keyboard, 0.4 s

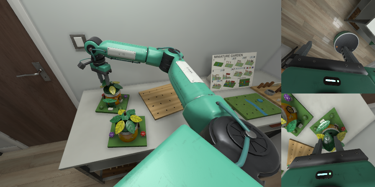R -217 372 514, 1 100 0, -86 1 50, 40. L -583 279 -151, 0 100 0, 79 0 61, 110. Base. Head -38 42. Camera 592, 0 67 74, 100 0 0

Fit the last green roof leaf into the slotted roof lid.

R> a15 f37 s2 e4 x10
